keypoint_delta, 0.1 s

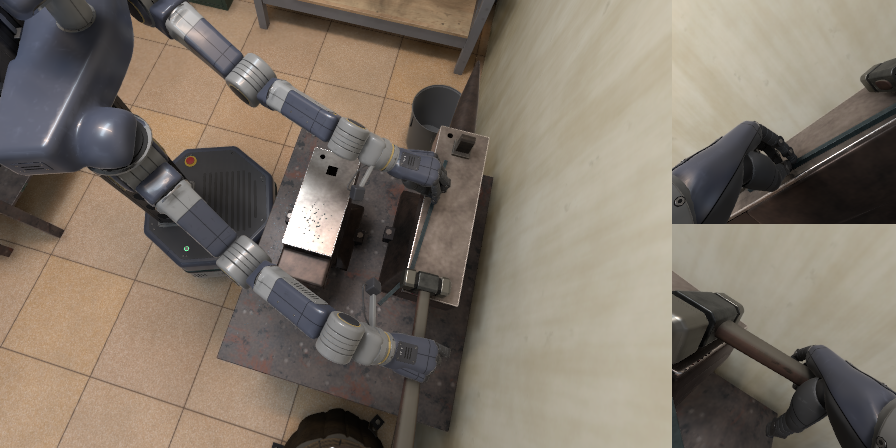R 181 845 12, 31 95 -4, 92 -32 -23, 52, tips 9 -1 125, 19 88 124, 6 44 74, -9 38 67, -21 38 64. L 216 800 344, 47 87 -12, -84 49 22, 0, tips 16 -48 121, 28 -52 125, 3 -57 126, -12 -48 119, -28 -52 110. Camera 1646, 0 95 32, 100 0 0

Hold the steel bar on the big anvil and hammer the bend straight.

R501500500509501497515491494t510500496i498501500m500499500r500503500l501501495 L500502500499500500499500500t504475485i491517492m501512494r500500500l500500500
